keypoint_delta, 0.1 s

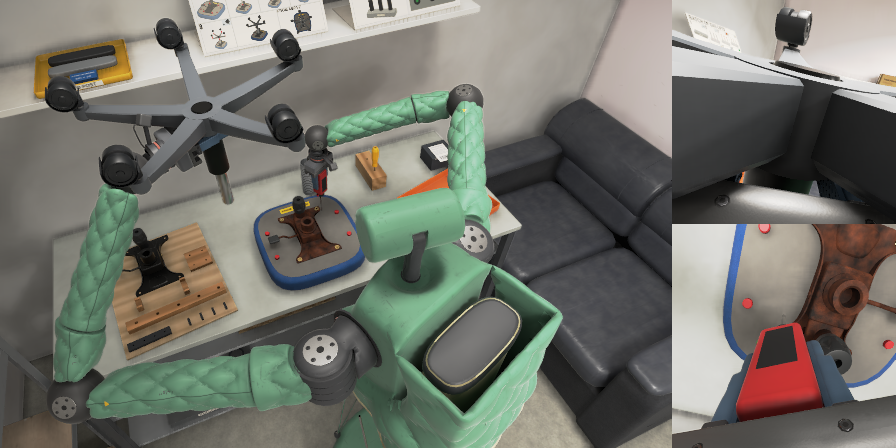R -91 1200 1310, 0 100 1, -61 0 -79, 42. L -280 612 856, 77 -7 64, 64 0 -77, 49. Base. Camera 2251, -2 74 67, 100 3 0

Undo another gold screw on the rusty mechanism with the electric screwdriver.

R521502450495500491507499506 L500496501493501507506501492 B500500500
